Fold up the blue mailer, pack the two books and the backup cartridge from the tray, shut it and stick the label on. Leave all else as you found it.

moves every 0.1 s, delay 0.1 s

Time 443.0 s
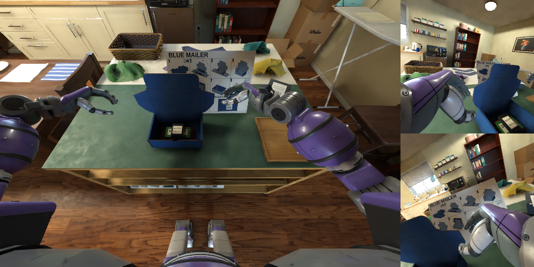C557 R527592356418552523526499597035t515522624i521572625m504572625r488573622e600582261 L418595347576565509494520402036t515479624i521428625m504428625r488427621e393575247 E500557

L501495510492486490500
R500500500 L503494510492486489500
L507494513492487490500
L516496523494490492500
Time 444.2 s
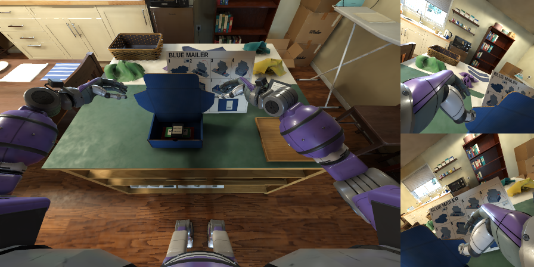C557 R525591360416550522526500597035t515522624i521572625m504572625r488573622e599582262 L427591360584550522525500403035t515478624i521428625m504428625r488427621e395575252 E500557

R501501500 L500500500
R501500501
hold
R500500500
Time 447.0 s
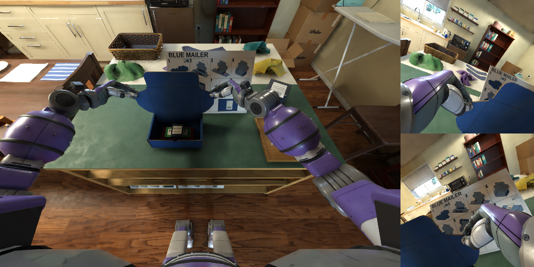C557 R517596364416550522526500597000t515539624i521552625m504553625r488553622e590587266 L435596364584550522525500403000t515461624i518448625m503448624r488450621e398578255 E500557

Rt502523490i498487494
hold
R501500499m500493497 L499501499500499500500
R500500494499503500500 L499501495499496500500
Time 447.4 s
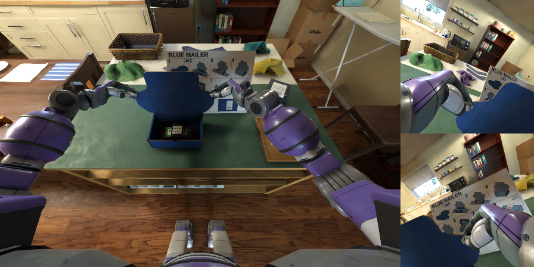C557 R517596364416550522526500597000t515539624i518551624m504552624r488553622e590587266 L436596364584550522526500403000t515461624i518448625m504448624r488450621e398578255 E500557

R499501489499507500500 L500501489499493500500
R498501483500510500500 L502502483500490500500
R496502480500511500500 L504502479500489500500
R492503477500513500500e476522473 L508503477500488500500
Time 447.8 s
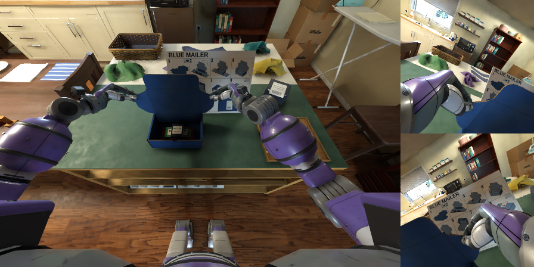C557 R516596358420550533538500593000t514539624i518551624m504552625r488553622e585593258 L436596358580550533538500407000t515461624i518449625m504447624r488449622e394576246 E500557

R489504477500514500500r501494497 L512503477500487499500
R486504479499513500500 L515504479499487499500
R484504481499513500500 L516504481499487499500
R483505485499512501500m500494497r500498499 L517504485500488499500
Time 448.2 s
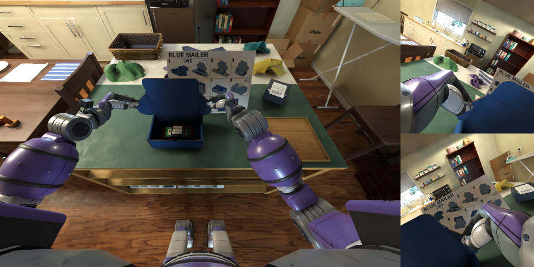C557 R512597350428550548555499583000t515539624i518551624m504552624r488550620e572602247 L440597350572550548555500417000t515461624i518448625m504448624r488451621e403587234 E500557

R483505487500511501500e468510484 L517504488500489500500t501477490m500504498
R484505490500509500500e477505490 L515504491500491500500
R486504493499506500500t501523490i502488495m501495498e484503495 L513503494499494499500
R489503497499503500500e490501499 L509502497499497499500
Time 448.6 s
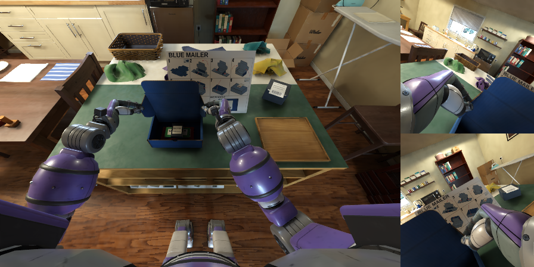C557 R508598346436550558567499574000t516538624i518552624m504552624r488549620e561605242 L444598346564550558567501425000t515462624i518447625m504448624r488453620e416596229 E500557

Re496501501 L507502499
hold
hold
Rt498524490i500488495 Lt499475489m501503499
R494501500499497501500t498518493i500491497m500496498 Lt499481493i502513495
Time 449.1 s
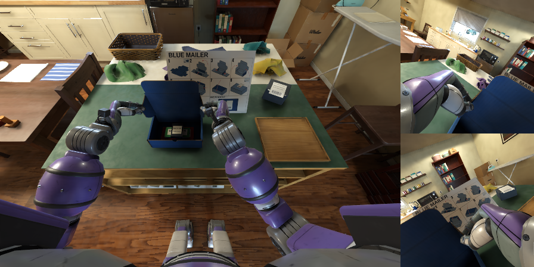C557 R508598346437550560569499573000t517538624i520553625m505552625r488549620e560605242 L445598346564550559568500427000t516462624i518447625m504448624r488453620e418597228 E500557

R494502501499495501500t499506498i500497499m500499499 L504503501499504500500t499494498i501504499m500501500
R493503501500494500500t500499500i499500500m500501500e513497508 L504503502500505500500t500501500i499500500m499500500r500499500
R492503500t499499500i500501500r500502500e513497508 L506503500500504500500i499499500m499498500r500498500
R491503498t499499499i500501499m500503500r500503500e507498506 L508504498t499501499i499498500m500497500r500497500
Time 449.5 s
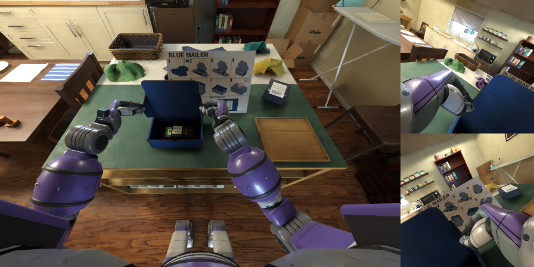C557 R507599346435550557566499576004t519535625i520555625m505553625r488549620e564604244 L445598346565550557565501424003t517465625i518446626m504448624r488452620e416596229 E500557

R489502497t499499499i500502499m500503500r500504500 L511502498t498501499i499498499m500496500r500497500
R487501498t498496499i500505499m500508500r500508501 L512501498t498504499i499494499m500493500r500492501
R485500498t497490500i501511500m500513501r500511501e495500505 L513500499t497510499i501487500m500488501r500487501
R483499499t496484499i501517499m500516500r500515501e496499508 L515500499t497516499i501483499m500484501r500482501
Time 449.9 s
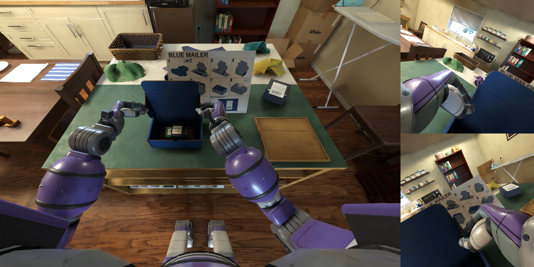C557 R502599345435550557565499576023t517528624i520567625m504563625r488560621e563604245 L450598345566550557565501424021t515472624i517434625m504438624r488441621e419598228 E500557

R484499500i501515499m500513500e496499510 L516500500t499512500i504483499m500487501
R484499500t499494500i501510499r500511501e496499510 L516500500t500506500i504489498r499490500
R485500501t500500501i501503500r500507501e497498511 L514500501t501500501i505495499r499494500
R487499502i501498500e498497511 L513498503i504501499m500499500
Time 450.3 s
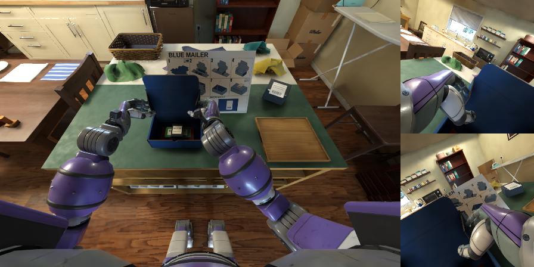C557 R497598345435550557565500576045t515518624i521583624m504573625r488572622e561604249 L455598345566550557565501424043t515481624i521417624m504428625r488429621e423600229 E500557

R490499501t500502500i501494500e501497509 L510498502i503505500
R494500499i501492501e504498507 L506500499i501508501r500499500
R503501497i500491501 L497501497i500508501
R512501497500498500500i500492501 L488502496500502500500i499508501
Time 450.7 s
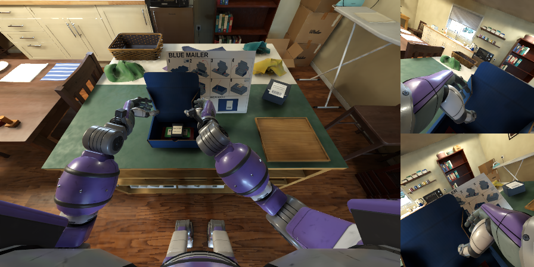C557 R496598345434550556565500576040t515520624i522577625m504574625r488573622e563603251 L456598345566550556565500424040t515480625i524422625m503427625r487426621e425600229 E500557

R525502498502494500500i499494500 L475502497502506500500i499507501
R536504500504490500500i500496499e553487493 L465504500504510500500
R541504502505488500500e561479494 L460505501505512500500i499503500
R540503503505488500500i500501500e558475495 L461504502505513500500i499500500
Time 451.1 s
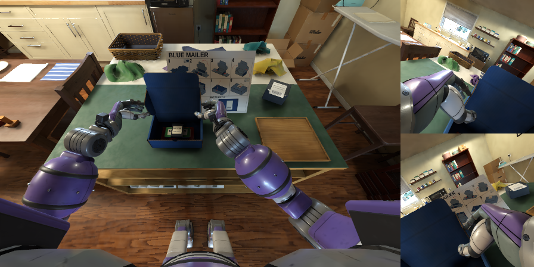C557 R509600344428548550555496583037t515520624i522571625m504574625r488573622e582598248 L444599344573547550555504416037t515480625i522429625m504427625r487426621e405588227 E500557

R529502504504490500500e542477499 L473501503504511500500i499498500
R516502504502492499500 L484501504502508500500i499498500
R509499504501494499500i500501500 L492500505500505500500
R509500504500494499500 L501499508500506500500
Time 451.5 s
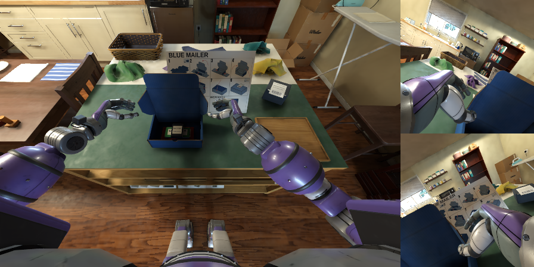C557 R517600345422547543544492589038t515520624i521572625m504574625r488573622e595590249 L436600346578546542544508410037t515480625i521427625m504427625r487426621e387567234 E500557

R508500504500494500500 L503499507501507500500
R509500504500495500500 L487500503500505501500e479442531
R508500505500494499500 L477501502500503502500
R508499505500493499500 L483500502500505501500
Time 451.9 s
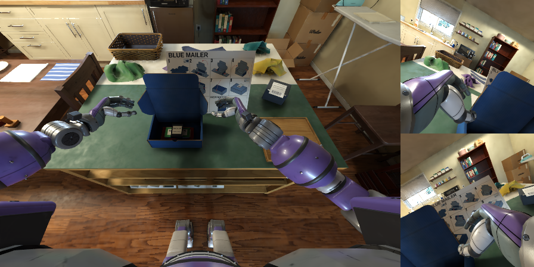C557 R521600347419547536536491593038t515520624i521573625m504574625r488573622e601584251 L432599348581546537537509407037t515480625i521427625m504427625r487426621e380548245 E500557

R508499506500493500500 L490500504499507501500
R508500506500493500500 L492500505499507501500
R506500507499493499500 L493500506499507501500
R503499513499489499500 L497500512500511501500
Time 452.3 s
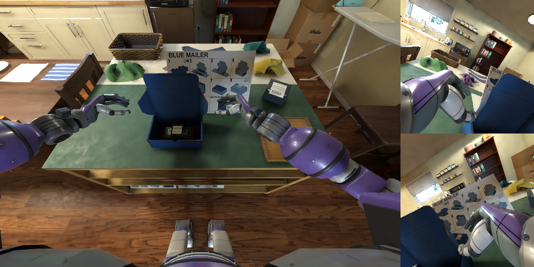C557 R524600349416548527526492596038t515520624i521573625m504574625r488573622e607576257 L428599349583547528527509404037t515480625i521427625m504427625r487426621e379543251 E500557

R498498520500486499500 L501499520500515501500
R497497524500486499500 L505499523499515501500
R495498522500487499500 L506499522499513502500
R494498520500489499500 L506499519499511502500
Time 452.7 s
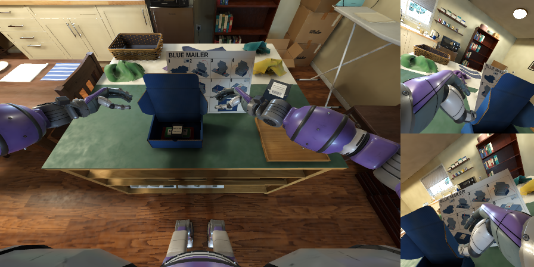C557 R522599357413548510507492599038t515520624i521573625m504574625r488573622e609559273 L429599357587549510507509401037t515480625i521427625m504427625r487426621e384545263 E500557

R497498514500493498500 L505498512500507501500
R500499506500497498500 L502499505500503500500
hold
hold
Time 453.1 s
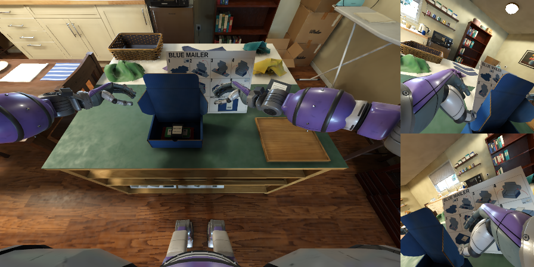C557 R521599360413550505500491600038t515520624i521573625m504574625r488573622e607550282 L431599360587549504499509400037t515480625i521427625m504427625r487426621e387546269 E500557

hold
hold
hold
R499500500
hold
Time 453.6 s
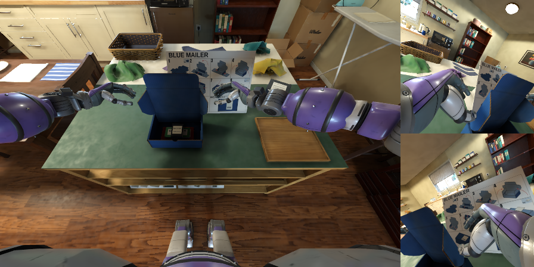C557 R521599360413550505500491600038t515520624i521573625m504574625r488573622e607550282 L431599360587549504500509400037t515480625i521427625m504427625r487426621e387546269 E500557

hold
R489500505494500500500 L511500507494500500500
R478500508488500500500 L521500512489501500500
R474500504 L525501507
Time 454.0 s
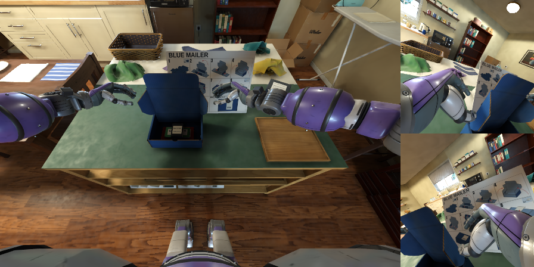C557 R518599362413550502500497600038t515520624i521573625m504574625r488573622e604546288 L434598362587549501500503400037t515480625i521427625m504427625r487426621e388545273 E500557

R477502496499500500500 L522502496499500501500
R478501490503500500500 L523501490502500501500
R478499492503501500500 L523499492503500500500
R478500501500501500500 L523500501500500500500
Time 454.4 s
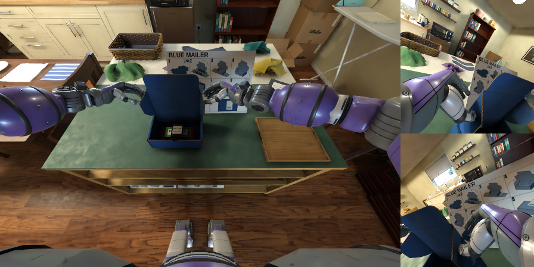C557 R508599360413550500500499600037t514521624i521573625m504574625r488573622e601556286 L444599361586550500499501400037t514479625i521427625m504427625r487426621e388545272 E500557

R479500509496500500500 L520500509496500500500
R487499509 L513499509t501500499
hold
hold
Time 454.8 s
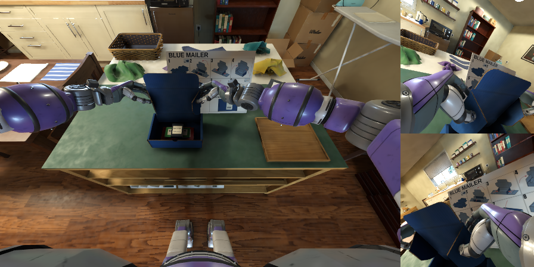C557 R501599362413550499500503600038t514521624i521573625m504574625r488573622e596555290 L450599363587550498499498400038t514480624i521427625m504427625r487426621e390544275 E500557

Rt502499500
Rt503499500
Rt503499501
Ri500498500m500498500r500497500 Lt501498501i500502500m500503500r500502500
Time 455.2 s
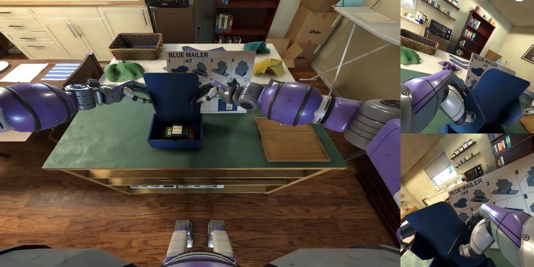C557 R501599362414550499500503600038t514520624i521573625m504574625r488573622e596555290 L450599363586550498499498400038t514480624i521427625m504427625r487426621e390544275 E500557

R498501500t501500500i500496500m500496500r500494500 L502501500t501496501i500505500m500505500r500505500
R496501500 L504501500
R495501500i500496500m500496500r500494500 L505501501t501495500i500505500m500505500r500505500
R495500501i500496500m499496500r500494500 L504501501499500500500t501501500i500505500m500505500r500505500
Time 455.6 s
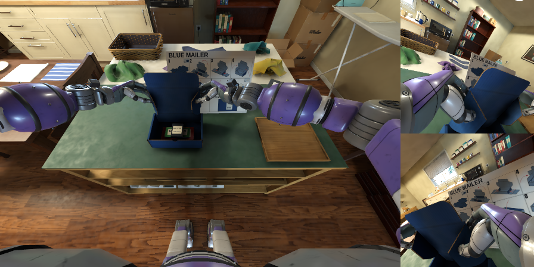C557 R501599362413550499500503600035t514520624i521569625m505570625r488568622e596556290 L451599363586550498499498400030t515477625i521432625m504432625r487431621e390544276 E500557

R495500501i500496500m499496500r500494500 L504500501i500505500m500505500
R496500501i500496500m500496500r500494500 L504500501t500503500i500505500m500505500r500505500
R497500501i500496500m500496500r500494500 L504500500i500505500m500505500r500505500
R497500501i500496500m500496500r500500499 L504500500i500505500m500505500
